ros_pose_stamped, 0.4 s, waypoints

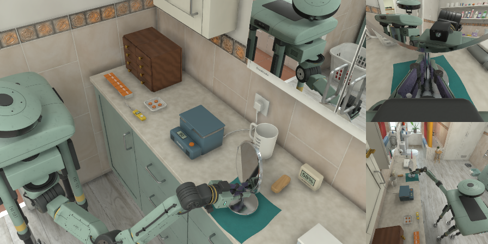R 733 584 940, 16 90 -41, 98 -18 0, 11. Camera 1259 -57 1965, -62 43 -65, 57 82 0
pose: {position: {x: 0.7329, y: 0.5842, z: 0.9401}, orientation: {x: -0.643, y: -0.538, z: -0.418, w: 0.350}}
gripper: {position: 0.0106}

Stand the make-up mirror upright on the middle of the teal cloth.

pose: {position: {x: 0.7364, y: 0.5824, z: 0.9396}, orientation: {x: -0.643, y: -0.539, z: -0.418, w: 0.348}}
gripper: {position: 0.0000}
